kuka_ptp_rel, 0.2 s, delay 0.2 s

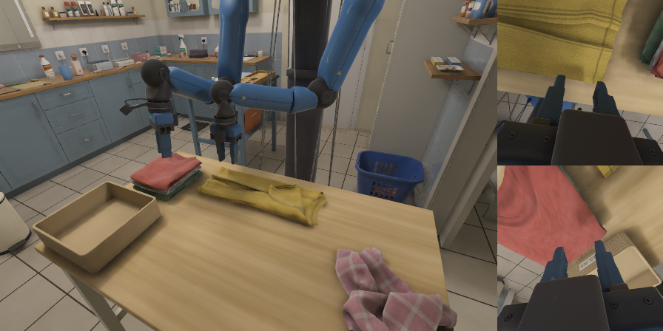R joints 7 8 109 1 -108 -155, 501 -260 942, 17 0 -99, 51 86 9, 40. L joints -53 13 89 -3 -101 53, 353 -130 866, 6 1 -100, 1 -100 -1, 40. Torso joints 740. Base. Camera 951 287 1284, -74 -42 -53, -46 89 -5

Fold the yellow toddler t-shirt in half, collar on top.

R: PTP_REL {A1 0.52, A2 0.19, A3 -0.47, A4 0.07, A5 -0.09, A6 -2.05}
L: PTP_REL {A1 -0.40, A2 1.33, A3 -3.08, A4 0.31, A5 1.07, A6 0.40}
